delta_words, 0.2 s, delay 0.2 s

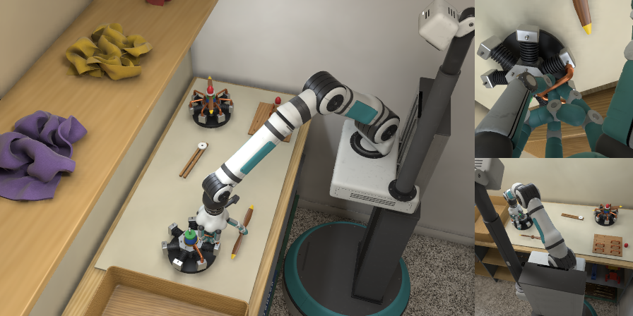R -92 1351 883, -13 99 -2, -17 -4 -98, 6, tips 0 -11 147, 110 -36 130, 7 9 147, -6 9 147, 20 7 93. Base. Camera 1487, 0 74 67, 100 0 0

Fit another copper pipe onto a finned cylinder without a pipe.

R down 4 away 2 tipaway 1 close 6t500510495i501500499m495492495r506492495l500500501 B500500500
